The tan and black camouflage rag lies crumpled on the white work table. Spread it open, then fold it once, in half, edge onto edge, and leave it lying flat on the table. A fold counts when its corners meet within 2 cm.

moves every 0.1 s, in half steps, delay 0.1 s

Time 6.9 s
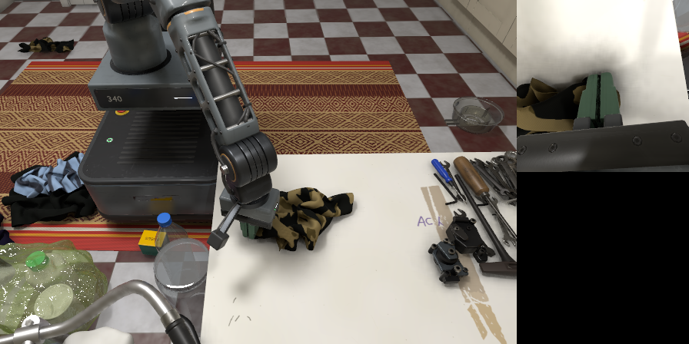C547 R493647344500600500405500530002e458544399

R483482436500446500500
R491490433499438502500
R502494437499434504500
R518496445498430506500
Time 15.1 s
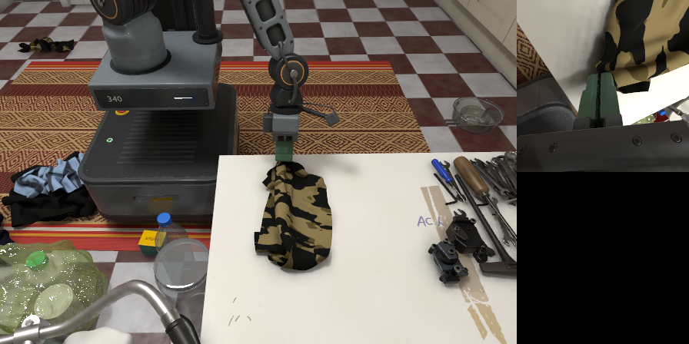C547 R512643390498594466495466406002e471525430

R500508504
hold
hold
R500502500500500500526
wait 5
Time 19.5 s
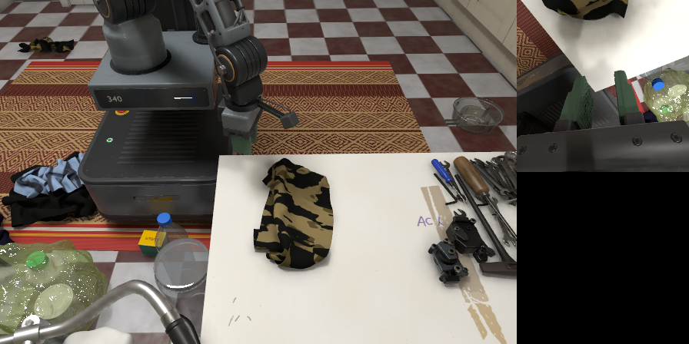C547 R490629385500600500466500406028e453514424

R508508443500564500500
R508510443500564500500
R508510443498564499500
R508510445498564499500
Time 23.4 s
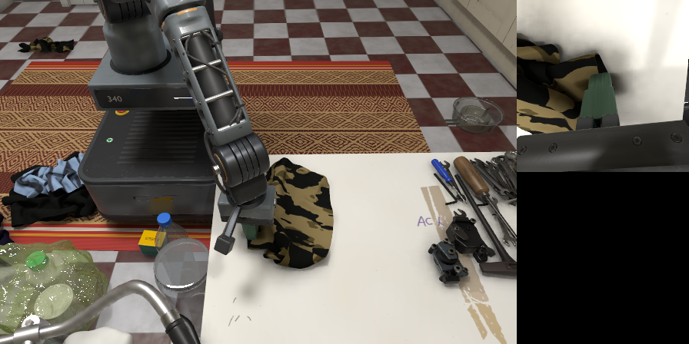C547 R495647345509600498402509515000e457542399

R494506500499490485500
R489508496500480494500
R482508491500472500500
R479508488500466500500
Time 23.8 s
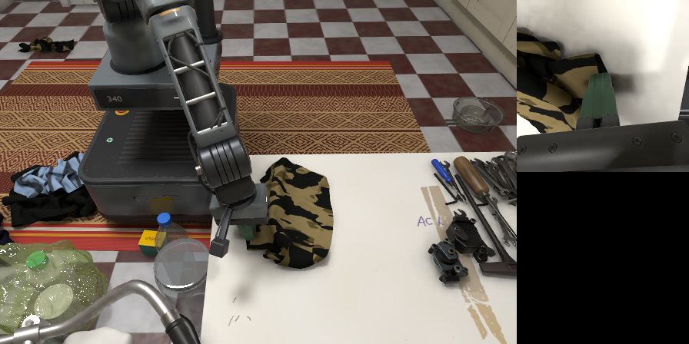C547 R493647344518598499402518506000e454540399

R478508485502460501500
R478508483502458501500
R479508482500458500500
R481508482500458500500
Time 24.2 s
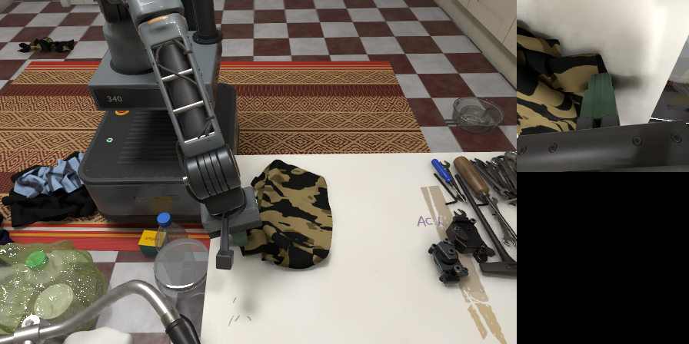C547 R489647341517598504404518478000e452543396

R483508483499462502500
R487508484499468502500
R492506488500474500500
R492504493502482501500
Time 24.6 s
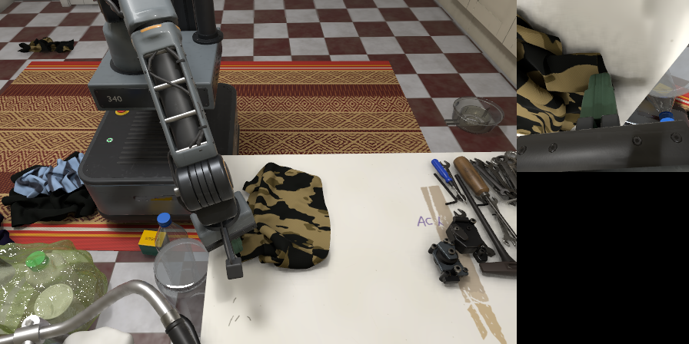C547 R486647337515599507413517454000e450546394

R493494497499496504500
R494482500497510507500
R494474504493526512500
R492474510494536517500
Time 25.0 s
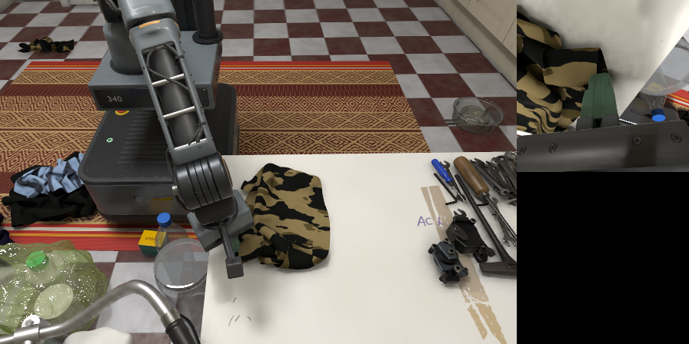C547 R485645336512599506412513455000e450545394

R493474514493542519500
R493478514496540518500
R495488509498524510500
R499498504499508504500
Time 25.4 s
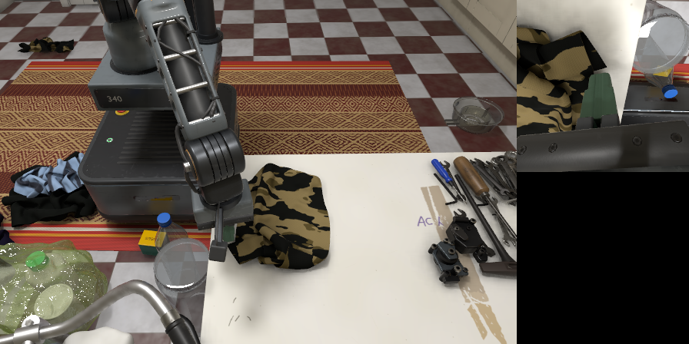C547 R483639339501600500402501481000e451539398

hold
R500502500500500500500
R501504498500500500522
R502510494501504498500
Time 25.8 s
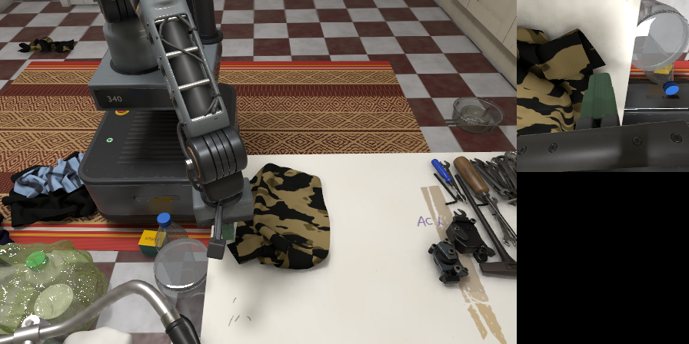C547 R483639339500600500402500482000e452538399

R503518493502506494500
R502522490503508493500
R502522490500508494500
R503524493500506496500
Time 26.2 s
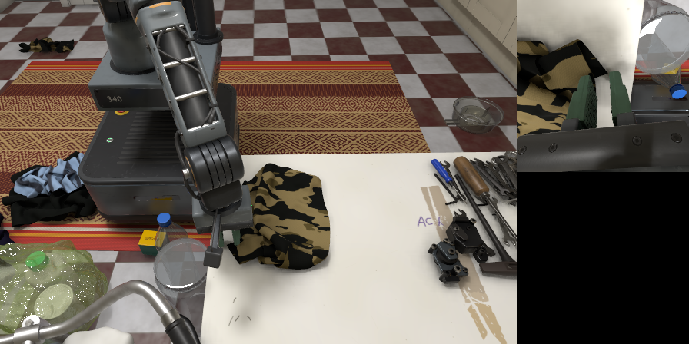C547 R484642338504600501401504487022e451541397

R501524496
R501524498501502498500
R501522498
R501514498
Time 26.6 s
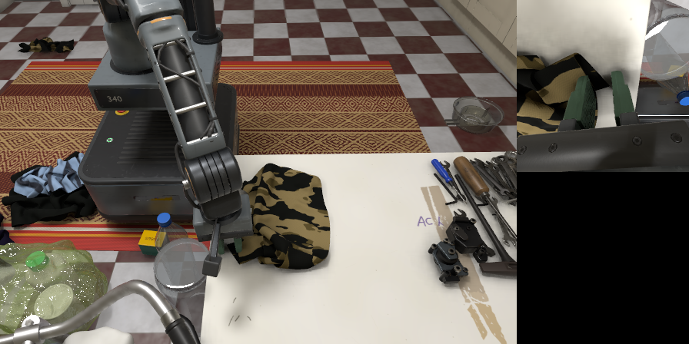C547 R484647337505600501401505489022e452544395

hold
hold
hold
R499508502500500500478
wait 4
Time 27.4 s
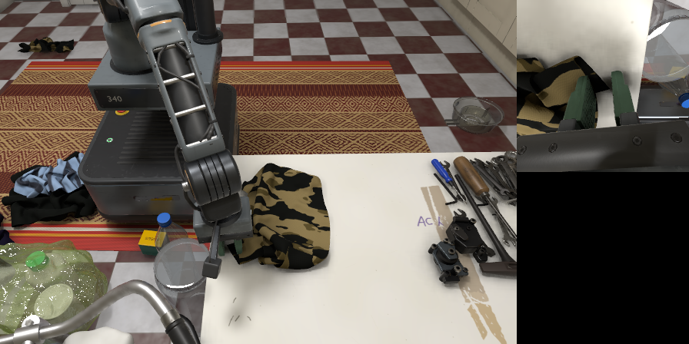C547 R484648337506600501401506489022e452545395

hold
R497510501
hold
hold
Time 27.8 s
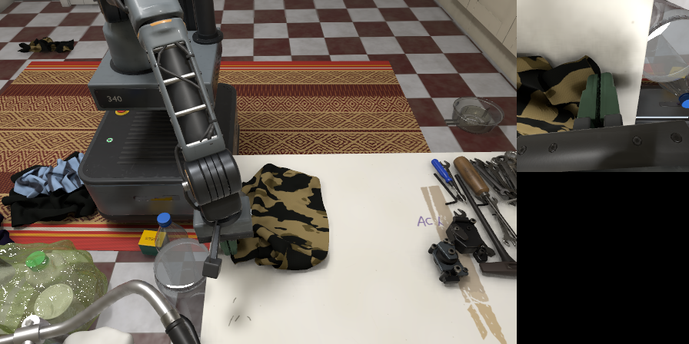C547 R484648337506600500401506489002e452545395

R494490500500474504500
R488472498499448508500
R487458495497434507500
R489456494498432506500
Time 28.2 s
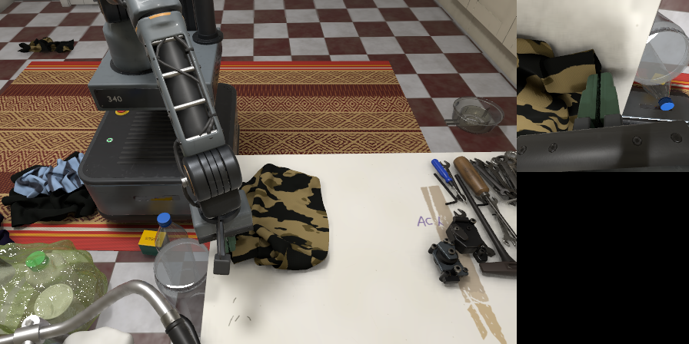C547 R483644336503600501406503466002e451543396

R491462490499430504500
R492466486499430502500
R495472485499430502500
R495472485499430502500
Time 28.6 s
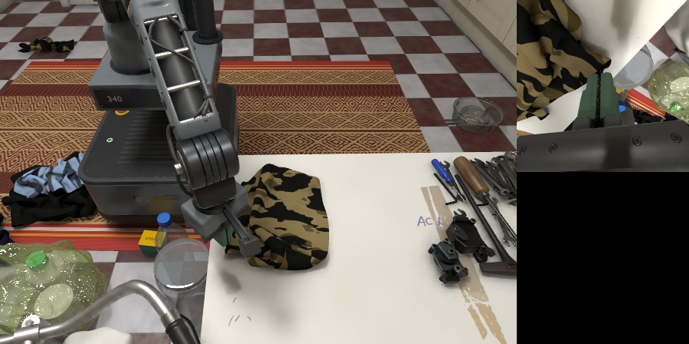C547 R481635334500600500435500424002e450539397

R495476485500430500500
R495478485500430500500
R497484484500430500500
R498486482499430502500
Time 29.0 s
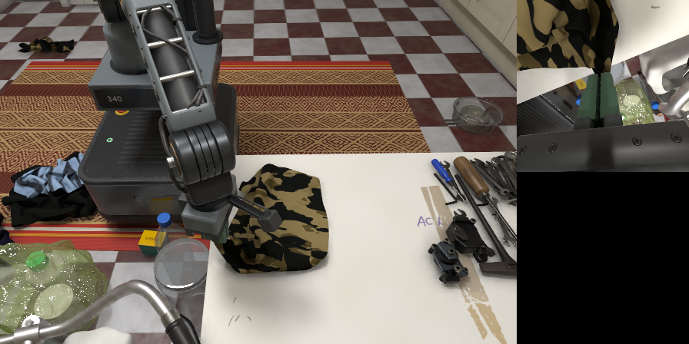C547 R480630331500600500481500402002e449538397

R498490482500430504500
R499494480500430504500
R500500478498430506500
R500502477496430505500
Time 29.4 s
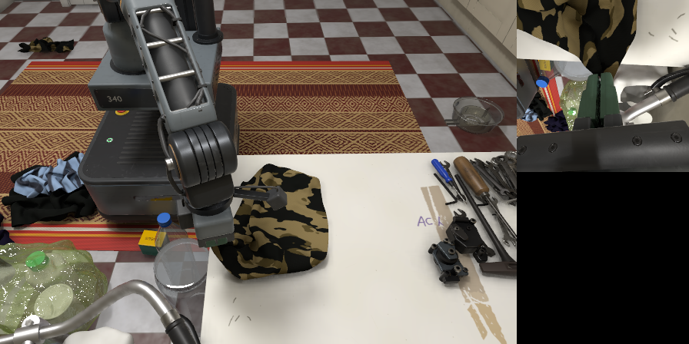C547 R480628327497600499532500405002e449540396

R502506477496432505500
R502506477496432505500
R503508475493430506500
R502508477494434504500
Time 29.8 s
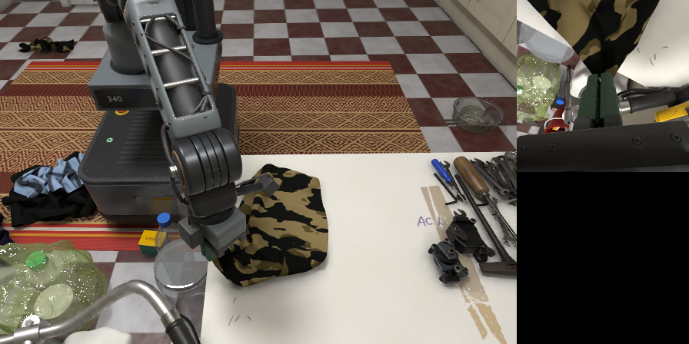C547 R480628322495600494574500433002e450544395

R501506485497458503500
hold
hold
hold
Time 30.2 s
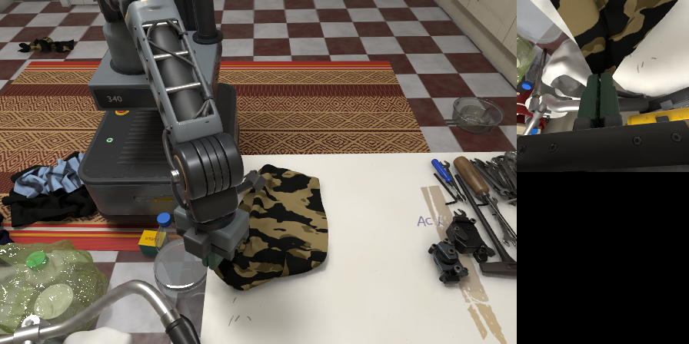C547 R480629319495599491588500453002e450545394

hold
hold
hold
hold
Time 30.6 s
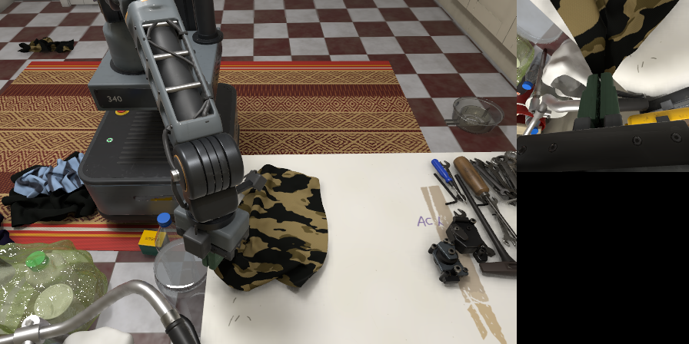C547 R480629319495599491588500453002e450545394

hold
hold
R502518490495486496500
R501534481490472492500
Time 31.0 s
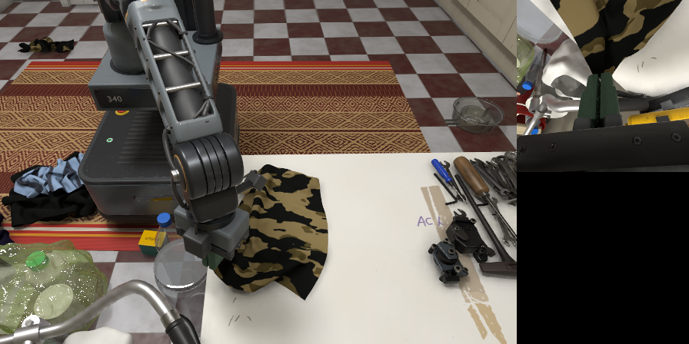C547 R480629319495599490589500454002e450545394

R500544478489468489500
R499542480489470489500
R500544483491474490500
R503544486494480493500
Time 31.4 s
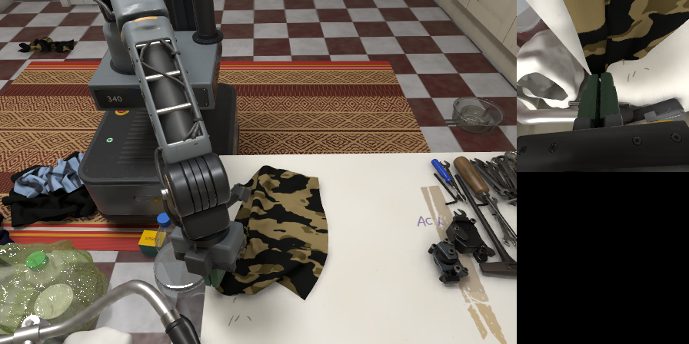C547 R480638315505598483596491475002e449548392

R502540490496486494500
R502534494496490494500
R501520498497494497500
hold
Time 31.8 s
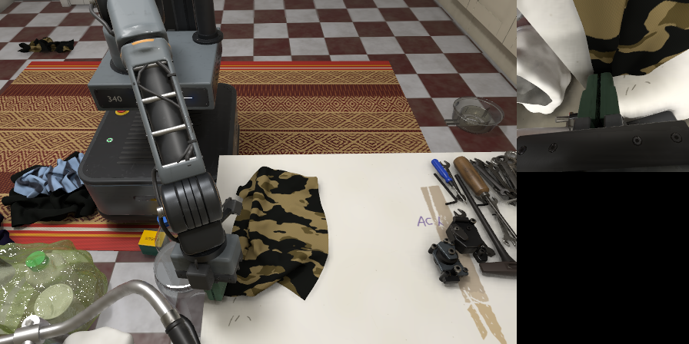C547 R481645313511598481598486485002e448553390

hold
R500502500500500500522
hold
hold
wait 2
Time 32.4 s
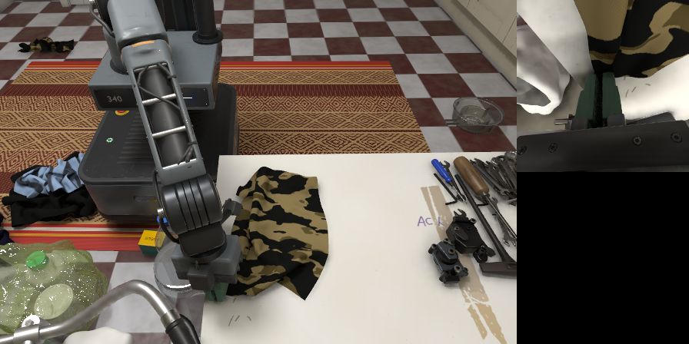C547 R481645313511597480598486486010e448553390

hold
hold
hold
R496478500507502505500
R490454505514508509500
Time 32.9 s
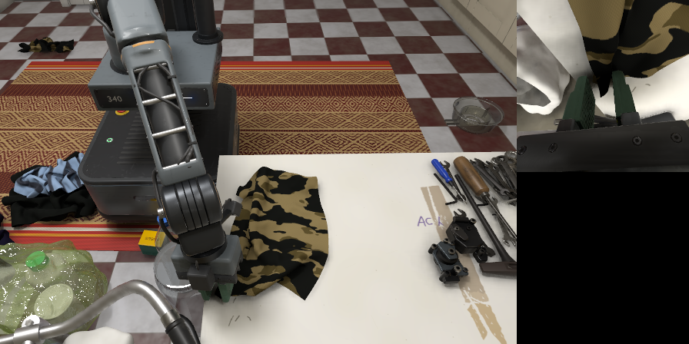C547 R481645313511597480598486486024e448553390

R491440518516524508500
R495448537517542506500
R498454546518556504500
R500462551516562504500
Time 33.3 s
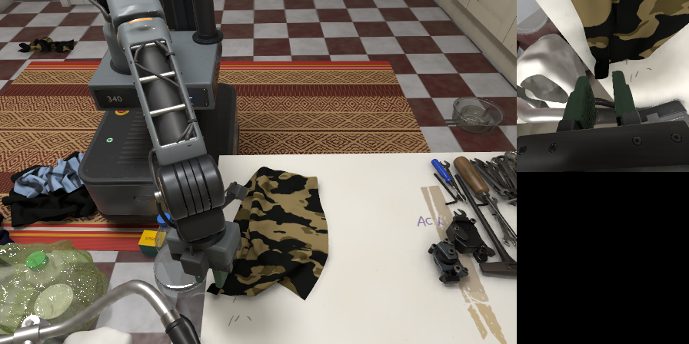C547 R479635317504599490595493468024e448548392

R501470549512558502500
R502476541511548500500
R502486524507528498500
R501496509
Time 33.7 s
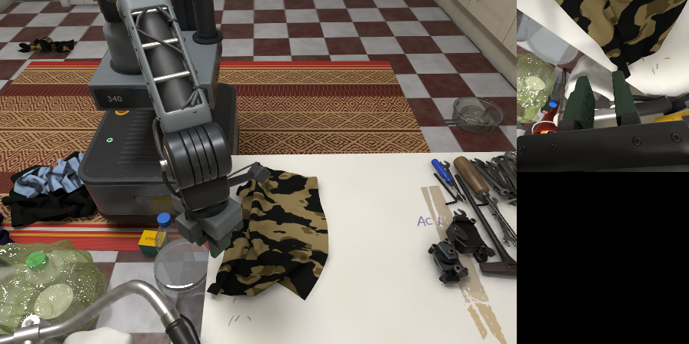C547 R479627327500600499574499433024e448539396

hold
hold
R515512527500482500522
R533520555500464500500
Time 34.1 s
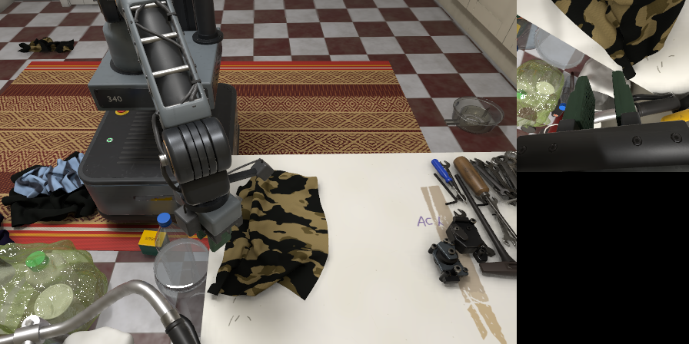C547 R479626328500600500571500430024e448538397

R547526575500450500500
R551532585500440500500
R554536589500438500500
R549542585502442501500
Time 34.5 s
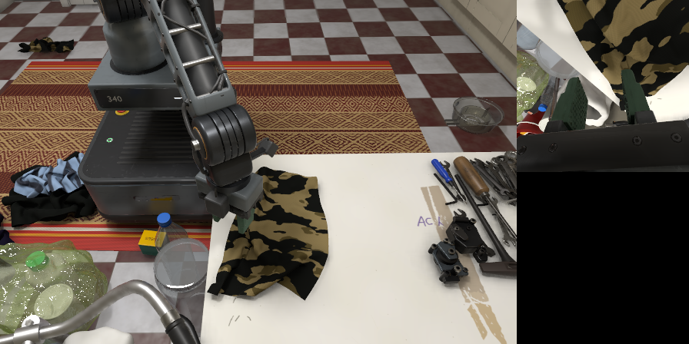C547 R488631342500600500591500458046e453533402

R537556561500458500500
R522570538500474500500
R509564516
R502546505
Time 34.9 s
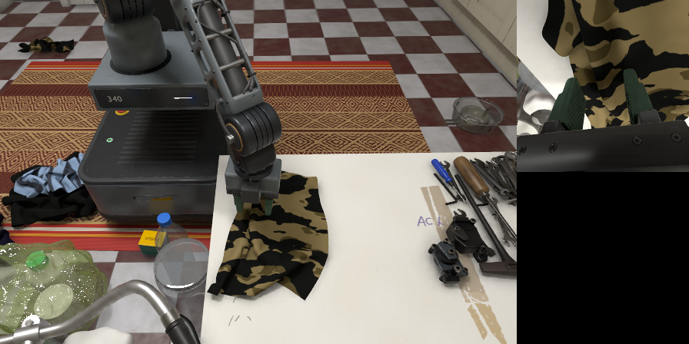C547 R496643356500600500599500489046e459535405

R500524500
hold
R500508500
hold
R499508502500500500540
R501510509500500500540
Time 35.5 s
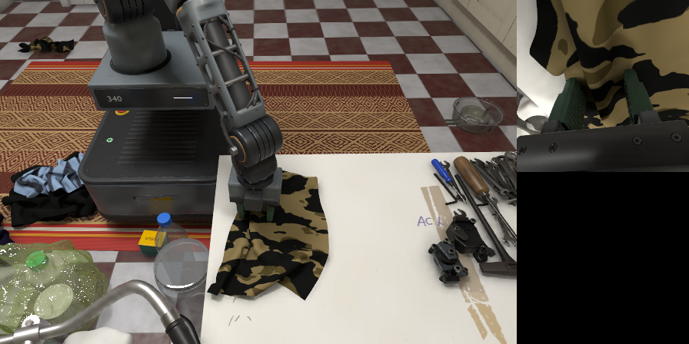C547 R496648356500600500599500490046e461538404

R504510518501500498540
R504510525501500498540
R501510526500500500536
R501510526
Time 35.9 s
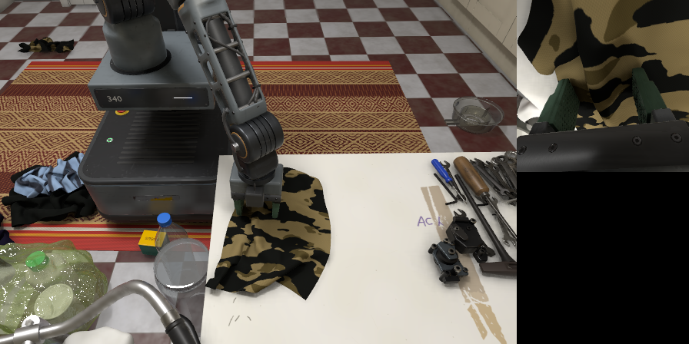C547 R497648359500600499600500490067e461537405

R502510524
R500510517
hold
hold
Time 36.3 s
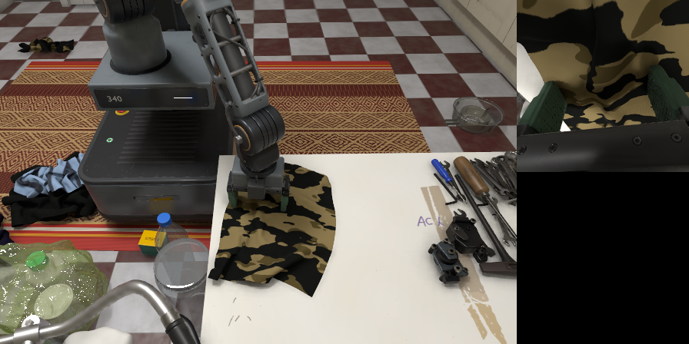C547 R498648363500600499600500490094e462535407

R499508502
R499494502
R497474503
R489450500501508498500
R477438498500518500500
